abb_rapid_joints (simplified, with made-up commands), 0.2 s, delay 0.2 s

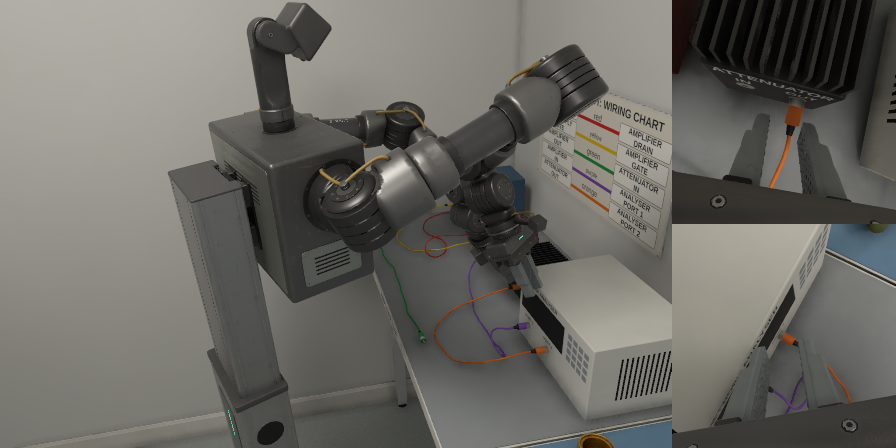R joints 116 16 -133 134 -76 -5 89, 420 -299 205, 16 -44 -88, -94 -34 0, 26. L joints 87 -12 -115 80 -57 -26 -18, 551 -103 84, 45 -15 -88, -32 -95 0, 26. Torso joints 837. Base. Camera -294 -930 836, 38 81 -45, 88 -47 -11
T_ROB_R: MoveAbsJ [115.9,15.8,-132.8,134.4,-76.0,-4.6,89.4], v10, fine, tool0;
T_ROB_R: g_MoveTo 25.6;
T_ROB_L: MoveAbsJ [86.9,-12.0,-114.9,79.6,-57.1,-25.9,-18.0], v10, fine, tool0;
T_ROB_L: g_MoveTo 25.6;
Set_torso [836.7];
Set_base [0.0,0.0,0.0];

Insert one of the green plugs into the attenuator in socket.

T_ROB_R: MoveAbsJ [115.9,15.8,-132.7,134.5,-76.0,-4.5,89.5], v10, fine, tool0;
T_ROB_L: MoveAbsJ [87.5,-4.6,-113.7,94.1,-70.2,-33.5,7.4], v300, fine, tool0;
Set_base [0.2,0.0,0.0];
